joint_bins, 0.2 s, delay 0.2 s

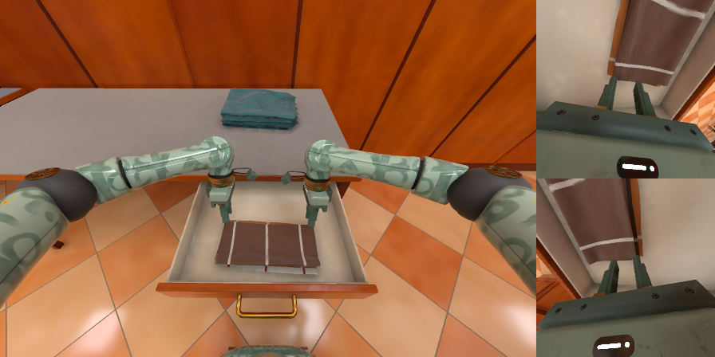R joints 89 28 -92 85 126 -107 2, 496 -132 719, -32 1 -95, 95 -1 -32, 26. L joints 88 26 -89 82 125 -110 2, 511 130 722, -30 1 -95, -95 0 30, 30. Torso joints 189. Base. Head 0 48. Camera 215 0 1219, 67 0 -74, 0 -100 0

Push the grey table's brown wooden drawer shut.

135 135 129 146 123 130 138 60 136 139 129 152 122 130 142 82 128 128 128 128 128 128
